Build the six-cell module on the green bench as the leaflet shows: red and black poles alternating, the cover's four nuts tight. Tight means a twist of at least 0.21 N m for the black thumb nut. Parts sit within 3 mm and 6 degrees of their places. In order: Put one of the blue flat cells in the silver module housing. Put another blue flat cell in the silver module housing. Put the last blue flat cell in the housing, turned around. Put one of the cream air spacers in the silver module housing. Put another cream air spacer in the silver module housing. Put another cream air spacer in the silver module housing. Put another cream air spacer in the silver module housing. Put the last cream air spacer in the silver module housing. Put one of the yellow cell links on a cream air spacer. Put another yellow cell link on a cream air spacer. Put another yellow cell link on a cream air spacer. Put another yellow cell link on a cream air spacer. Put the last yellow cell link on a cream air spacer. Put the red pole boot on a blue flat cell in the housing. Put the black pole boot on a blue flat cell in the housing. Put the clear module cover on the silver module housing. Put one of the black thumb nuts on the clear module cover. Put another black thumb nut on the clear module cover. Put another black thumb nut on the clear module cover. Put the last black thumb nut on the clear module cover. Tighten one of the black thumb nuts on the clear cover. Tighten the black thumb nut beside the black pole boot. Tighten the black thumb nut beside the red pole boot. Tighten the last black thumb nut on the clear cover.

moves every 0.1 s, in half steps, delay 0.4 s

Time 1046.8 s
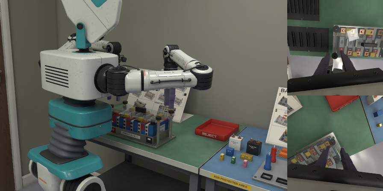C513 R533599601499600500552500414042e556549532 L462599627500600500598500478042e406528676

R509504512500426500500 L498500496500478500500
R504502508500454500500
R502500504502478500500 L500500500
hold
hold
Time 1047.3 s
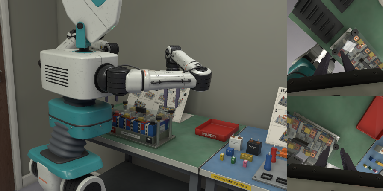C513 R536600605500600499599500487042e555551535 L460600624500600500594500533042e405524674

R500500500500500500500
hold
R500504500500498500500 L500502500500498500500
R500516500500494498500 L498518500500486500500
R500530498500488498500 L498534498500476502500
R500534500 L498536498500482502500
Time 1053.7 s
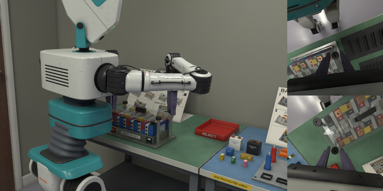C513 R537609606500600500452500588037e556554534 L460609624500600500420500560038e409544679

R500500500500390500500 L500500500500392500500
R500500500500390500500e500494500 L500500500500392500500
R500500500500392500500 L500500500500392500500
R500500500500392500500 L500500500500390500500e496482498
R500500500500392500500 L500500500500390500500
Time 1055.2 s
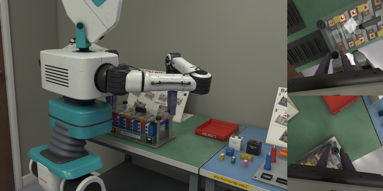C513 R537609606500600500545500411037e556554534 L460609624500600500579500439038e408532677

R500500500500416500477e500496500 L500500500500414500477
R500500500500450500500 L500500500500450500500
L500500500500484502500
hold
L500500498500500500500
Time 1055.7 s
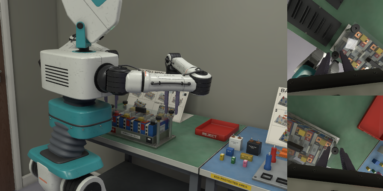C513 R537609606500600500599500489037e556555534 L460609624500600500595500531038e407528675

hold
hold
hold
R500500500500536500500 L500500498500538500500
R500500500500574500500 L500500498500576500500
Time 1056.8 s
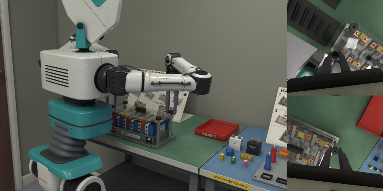C513 R537609606500600500586500449025e556555534 L460609624500600500599500490025e408531676

R500500500500610500500 L500500500500608500500
R500500500500608500500 L502500500500610500500
R500500500498608500500 L502500500500610500500e500508502
R500500500500608500500 L502500498500608500500
R500500500500608500500 L502500498500608500500
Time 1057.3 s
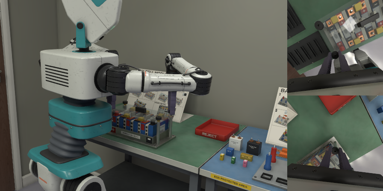C513 R537609606500600500499500400025e556554534 L460609624500600500542500409025e408536677

R500500500500608500500 L502500498500608500500
R500500502500608500500 L502500498500608500500
R500500502500610500500e500494500 L502500498500608500500e502510502
R500500500500610500500 L500500498500608500500
R500500500500608500500 L500500498500610500500
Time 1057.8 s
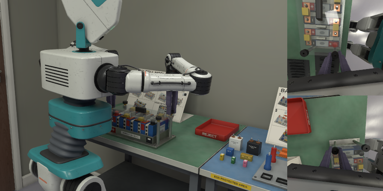C513 R537609606500600500414500450025e556555534 L460609624500600500442500418025e408539678

R500500500500608500500 L500500498500610500500
R500500500500608500500 L500500498500608500500e502508500
R500500500500608500500 L500500498500608500500
R500500500500608500500 L500500498500608500500
R500500502500608500500e500492502 L500500498500608500500
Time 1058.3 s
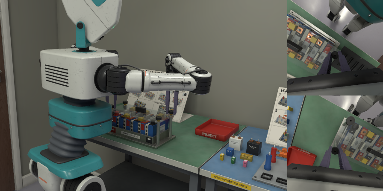C513 R537609606500600500419500558025e556554534 L460609624500600500402500519025e409543679

R500500500500608500500 L498500498500608500500
R500500500500600500500 L498500498500600500500e500502500
R500500500500586500513 L498500498500586500513
R500500500500550500500 L498500498500550500500
R500500500500516500500 L498500498500516502500
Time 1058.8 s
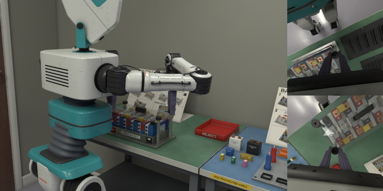C513 R537609606500600500498500600025e556553534 L460609624500600500456500590025e409546679

hold
R500500500 L498500498500500500500
hold
hold
hold
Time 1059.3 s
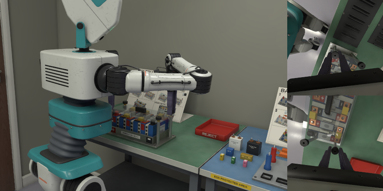C513 R537609606500600500547500588038e556553534 L460609624500600500506500600025e409547679

hold
hold
R500500500500494500500 L500500500500494500500
R500500500500464500500 L500500500500462500500
R500500500500430500500 L500500500500428500500
R500500500500406500500 L500500500500408500500
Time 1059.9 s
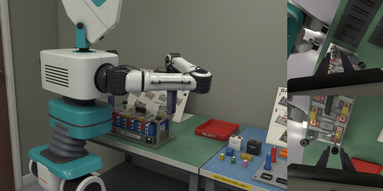C513 R537609606500600500546500589038e556553534 L460609623500600500505500600038e409547679

R500500500500396500500 L500500500500396500500
R500500500500392500500 L500500500500392500500e494486502
R500500500502392500500 L502500500500392500500
R500500500502392500500 L500500500500392500500
R500500500500392500500 L500498500500392500500
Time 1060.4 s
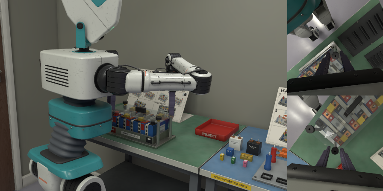C513 R537609606500600500481500598038e556554534 L460609624500600500442500581038e409546679

R500500500500392500500 L500500502500392500500e492486502
R500500500500392500500 L500500500500392500500
R500500500500392500500 L500500500500392500500
R500500500500392500500e500496500 L500500500500392500500
R500500500500392500500 L500500500500390500500
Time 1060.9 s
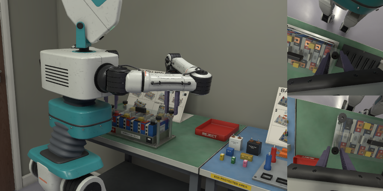C513 R537609606500600500406500534038e556554534 L460609624500600500400500491038e409542678

R500500500500392500500 L500500500500392498500e496480496
R500500500500392500500 L500500500500392500500
R500500500500392500500 L500500500500392500500
R500500500500390500500 L500500500500392500500
R500500500500390500500 L500500500500392500500
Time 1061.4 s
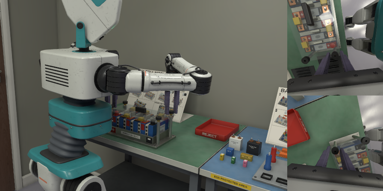C513 R537609606500600500423500436038e556554534 L460609624500600500457500410038e408538678

R500500500500392500500 L500500500500392500500
R500500500500392500500 L500500500500392500500e500480494
R500500500500392500500 L500500500500392500500
R500500500500392500500e500494500 L500498500500392500500
R500500500500392500500 L500500500500392502500
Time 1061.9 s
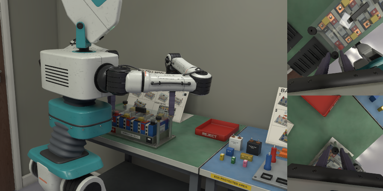C513 R537609606500600500516500401038e556555534 L460609624500600500556500417038e408535677

R500500500500394500500 L500500500500392502500
R500500500500402500500 L500500500500400500500
R500500500500414498477 L500500500502416500477
R500500500500448498500 L500500500500450500500
hold
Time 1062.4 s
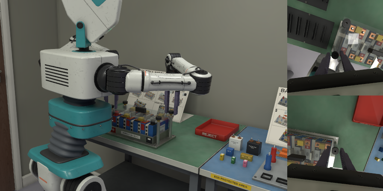C513 R537609606500600500596500472038e556554534 L460609624500600499599501516038e408530676

L500500500500498500500
hold
hold
hold
hold
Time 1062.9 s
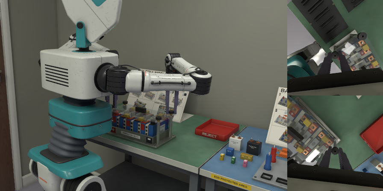C513 R537609606500600500600500503027e556554534 L460609624500600500589500545027e407529676

R500502500500536500500 L500500500500538500500e500500498
R500502500500576500500 L500500500500576500500
R500502500500596500500e500492502 L500500500500594500500
R500500500500604500500 L500500500500604500500
R500500500500608500500 L500500500500608500500
R500500500500608500500 L500500500500608500500e502512504
R500500500500608500500 L500500500500608500500
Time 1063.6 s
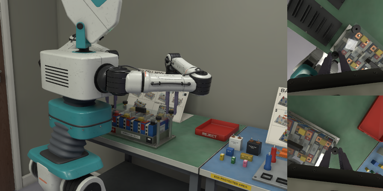C513 R537609606500600500590500457027e556554534 L460609624500600500600500500026e407530676

R500500500500608500500 L500500500500608500500
R500500500500608500500 L500500500500608500500
R500500500500608500500 L500500500500608500500
R500500500500610500500 L500500500500608500500e500510502
R500500502500610500500 L502500498500608500500
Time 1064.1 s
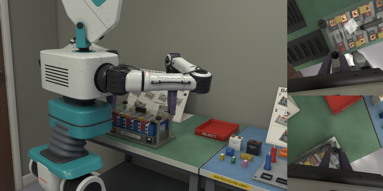C513 R537609606500600500499500400027e556554534 L460609624500600500541500409026e408535677

R500500502500608500500 L502500498500610500500
R500500502500608500500 L502500498498610500500
R500500502500608500500 L500500498498608500500e498508502
R500500502500608500500 L500500498498608500500
R500500502500608500500 L500500498498608500500
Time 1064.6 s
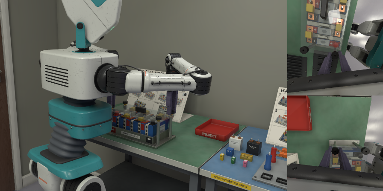C513 R537609606500600500419500441027e556554534 L460609624500600501451500413026e408539678

R500500502500608500500e500494500 L500500498498608500500
R500500502500610500500 L500500498498610500500
R500500502500610500500 L500500498500610500500
R500500502500608498500 L500500498500608500500
R502500502500608498500 L500500498500608500500
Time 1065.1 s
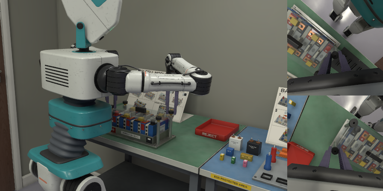C513 R537609606500600500408500540027e556554534 L460609624500600500400500497026e408542679

R502500502500608500500 L500500498500608500500
R502500502500608500500 L500500498500608500500e500502500
R502500502500600500500e500494502 L500500498500600500500
R502500500500584500511 L498500498500586500512
R502500500500550500500 L498500498500550500500
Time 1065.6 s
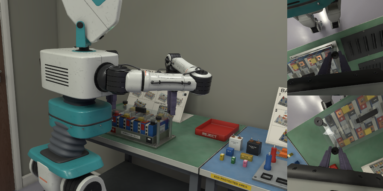C513 R536609606500600500488500599027e556554534 L460609624500600500447500585026e409546679

R502500500500518500500 L498500498500516502500
R500500500
L498500498500500500500
hold
hold
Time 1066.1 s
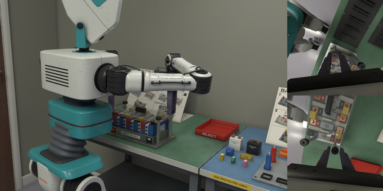C513 R537609606500600500547500588038e556554534 L460609624500600500506500600026e409547679

hold
R500500500500494500500 L500500500500494500500
R500500500500464498500 L500500502500464500500
R500500500500428498500 L500500502500428500500
R500500500500406500500 L500500500500406500500
R500500500500396500500 L502500498500396500500
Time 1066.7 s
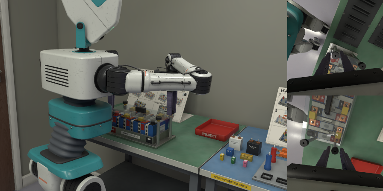C513 R537609606500600500547500588038e556554534 L460609623500600500505500600038e409547679

R500500500500392500500 L502500498500392500500e502486498
R500500500500392500500 L500500500500392500500
R500500500500392500500 L500500502500392500500
R500500500500392500500 L500500500500392500500
R500500500500392500500 L500500500500392500500e498482498
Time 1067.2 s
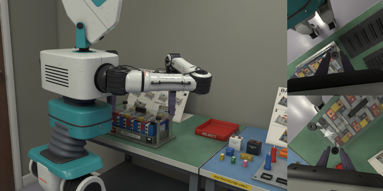C513 R537609606500600500471500596038e556554534 L460609623500600500434500575038e409545679

R500500500500392500500 L500500500500392500500
R500500500500392500500e500496500 L500498500500392500500
R500500500500392500500 L500500500500392500500
R500500500500392500500 L500500500500392500500
R500500500500392500500 L500500500500392498500
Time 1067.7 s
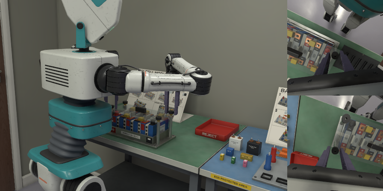C513 R537609606500600500403500524038e556555534 L460609624500600500402500481038e409541678

R500500500500392500500 L500500500500392498500
R500500500500392500500 L500500500500392500500e500484496
R500500500500392500500 L500500500500390500500
R500500500500392500500 L500500500500390500500
R500500500498390500500 L498500500500392500500e498482496
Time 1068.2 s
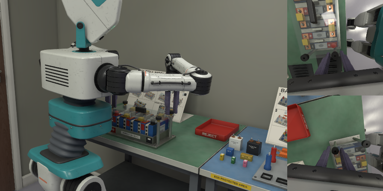C513 R537609606500600500430500429038e556555534 L460609624500600500466500406038e408539678

R500500500498390500500 L500500500500392500500
R500500500500392500500e500494500 L500500500500392500500
R500500500500392500500 L500500500500392500500
R500500500500392500500 L500500500500392500500
R500500500500394500500 L500500500500394500500
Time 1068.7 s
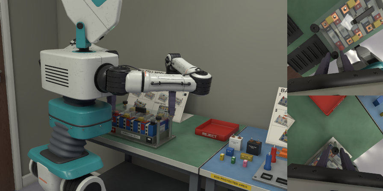C513 R537609606500600500527500404038e556555535 L460609624500600500565500424038e408534677

R500500500500402500500 L500498500500402500500e498480494
R500500500500414500477 L500500500500416502477
R500500500500448500500 L500500500500450500500
L500500500500482500500
hold
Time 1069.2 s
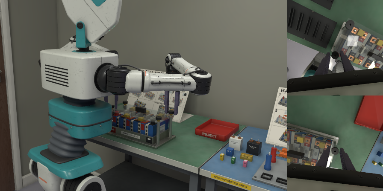C513 R537609606500600500598500481038e556555535 L460609624500600500597500524038e407530676

hold
hold
hold
hold
R500502500500536500500 L500500500500538500500
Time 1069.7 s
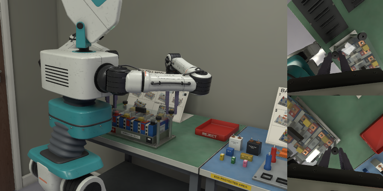C513 R537609606500600500600500503026e556555535 L460609624500600500589500545027e407529676

R500502500500576500500 L500500500500576500500
R500502500500596500500 L500500500500596500500
R500502498500604500500e500494498 L500500500500604500500e502512502
R500502500500608500500 L500500500500606500500
R500502500500608500500 L500500500500608500500
R498500500500608500500 L500500500500608500500
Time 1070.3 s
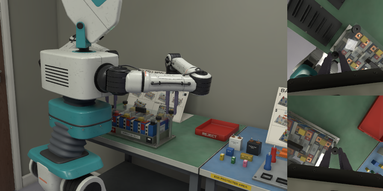C513 R537609606500600500590500457026e556555535 L460609624500600500600500499027e408531676

R498500500500608500500 L500500500500608500500
R498500500500608500500 L500500500500608500500e502510502
R498500500500608500500 L500500500500608500500
R498500500500608500500 L500500498500610500500
R498500502500608500500 L500500498500610500500
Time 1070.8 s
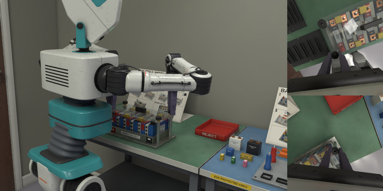C513 R537609606500600500509500400026e556554534 L460609624500600500551500414027e408536678

R498500502500608500500 L500500498500608500500e504510500
R498500502500608502500e500494502 L500500498500608500500
R500500502500608502500 L500500498500608500500
R500500502500610500500 L500500498500608500500
R500500502500610500500 L500500498500610500500e502510502
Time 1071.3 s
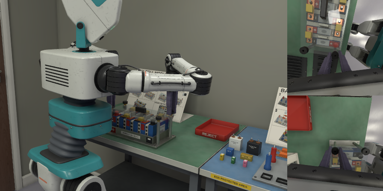C513 R537609605500600500419500441026e556555534 L460609624500600500451500413027e408539678

R500500502500608500500 L500500498500610500500
R500500502502608500500 L500500498500608500500
R500500502502608500500 L500500498500608500500
R502500502500608500500 L500500498500610500500e502506500
R502500502500610500500 L500500498500610500500
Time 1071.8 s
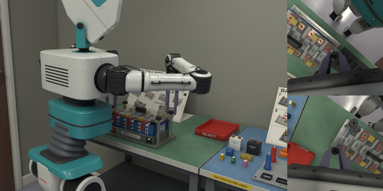C513 R537609605500600499408500540026e556554534 L460609624500600500400500498027e409543679

R502500502500610498500 L500500498500608500500
R502500502500608498500 L500500498500606500500
R502500502500600500500 L500500498500600500500
R502500500500584500512 L500500498500586500511e498502502
R502500500500550500500e500494500 L500500498500550500500
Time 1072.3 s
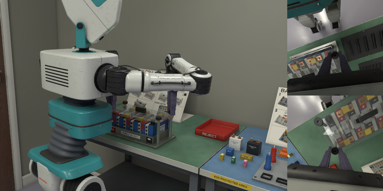C513 R536609606500600500488500599026e556554534 L460609624500600500447500585027e409546679

L500500498500516500500
hold
hold
R500500500500500500500
hold
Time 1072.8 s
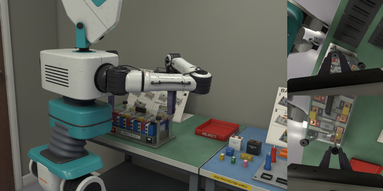C513 R537609606500600500547500588032e556554534 L460609624500600500506500600030e409547679

hold
R500500500500494500500 L498500500500494500500
R500500500500464500500 L498500500500464500500
R500500500500428500500 L500500500500430500500
R500500500500406500500 L500500500500408500500
R500500500500396500500 L500500500500396500500
R500500500500392500500 L500500500498392500500
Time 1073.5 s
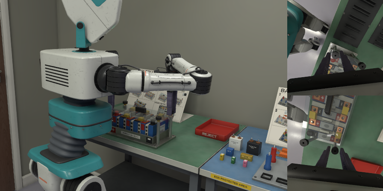C513 R537609606500600500542500591038e556554534 L460609623500600500500500600038e409547679

R500500500500392500500 L502500500498392500500e498486498
R500500500502392500500 L500500502500392500500
R500500500502392500500 L500500500500394500500
R500500500500392500500e500496500 L500500500500394500500
R500500500500392500500 L500500500500392500500
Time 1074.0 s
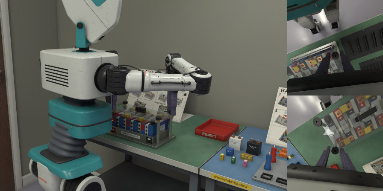C513 R537609606500600500452500588038e556554534 L460609623500600500420500560038e409544679

R500500500500392500500 L500500500500392500500e498484498
R500502500500392500500 L500500500500392500500
R500500500500392500500 L500498500500392500500
R500500500500390500500 L500500500500392500500
R500500500500390500500e500494500 L500500500500392500500e498484498
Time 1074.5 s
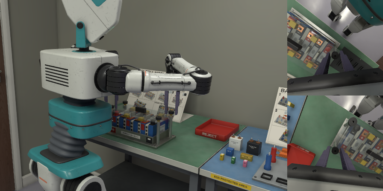C513 R537609606500600500400500503038e556554534 L460609624500600500407500462038e409541678

R500500500500392500500 L500500500500392500500
R500500500500392500500 L500500500500394500500
R500500500500392500500 L500500500500394500500
R500500500500392500500 L500500500500392500500e498482496
R500500500500392500500 L500500500500392500500
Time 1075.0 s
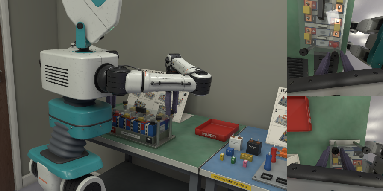C513 R537609606500600500447500415038e556554534 L460609624500600500485500401038e408537678

R500500500500392500500 L500500500500392500500
R500500500500392500500 L500500500500392500500
R500500500500392500500 L500500500500392500500
R500500500500392500500 L500500500500394500500e500480494
R500500500500400500500 L500500500500402502500
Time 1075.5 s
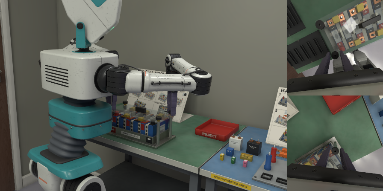C513 R537609606500600500546500411038e556555534 L460609624500600500577500436038e408534677

R500500500500416500477 L500498500500416502477
R500500500500450498500 L500500500500450500500
hold
R500500500500498500500
L500500500500500500500
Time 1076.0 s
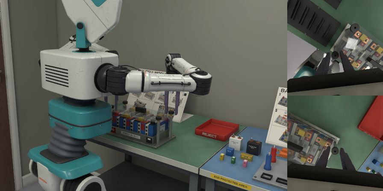C513 R537609606500600500599500489038e556555534 L460609624499600500596501529038e408530676

hold
hold
hold
R500500498500536500500 L500500500500536500500
R500500498500574500500e500494500 L500500500500574500500
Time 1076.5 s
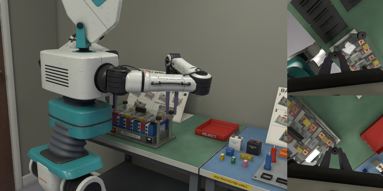C513 R537609606500600500600500504025e556555534 L460609624500600500591500542025e407529676

R500500498500592500500 L500500500500592500500
R500500500498600500500 L500500500500600500500
R500500500498604500500 L500500500500604500500
R500500500500604500500 L500500500500604500500e500508502
R498500500500604500500 L500500500500604500500
R498500500500604500500e500492502 L500500498500604500500
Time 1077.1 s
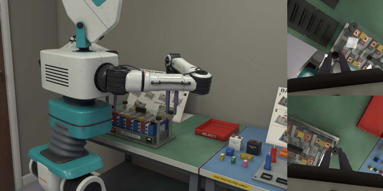C513 R537609606500600500581500442025e556555534 L460609624500600500598500478025e408533677

R498500500500604500500 L500500498500604500500
R498500500500604500500 L500500498500604500500
R498500500500604500500 L500500498500604500500
R498500502500604500500 L500500498500604500500e502508502
R498500502500604500500 L500500498500604500500
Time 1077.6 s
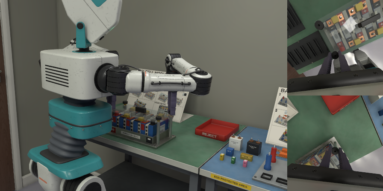C513 R537609606500600500495500400025e556554534 L460609624500600500534500406025e408536677

R498500502500604500500 L500500498498604500500
R498500502500604500500 L500500498498606500500
R500500502500604500500 L500500498498606500500
R500500502500604500500 L500500498498604500500e500506500
R500500502502604500500 L500500498500604500500
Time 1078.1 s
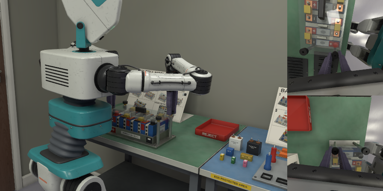C513 R537609605500600500413500450025e556554534 L460610624500600500440500420025e408540678

R500500502502604500500 L500500498498604500500
R500500502500604500500 L500500498498604500500
R500500502500600500500e500492502 L500500498500600500500
R502500502500594500500 L500500498500594500500
R502500502500586500500 L500498498500586500500
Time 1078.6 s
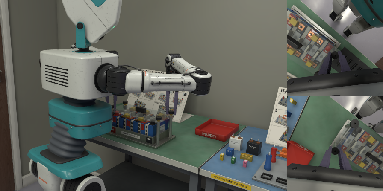C513 R537609605500600500407500536025e556555534 L460610624500600500400500498025e409543679

R502500502500578500500 L500498498500578500500e502504500
R502500502500568500500 L500498498500566500500
R502500502500558500500 L500498498500556500500
R502500502500548500500 L500498498500548500500
R502500502500540500500 L500498498500540500500
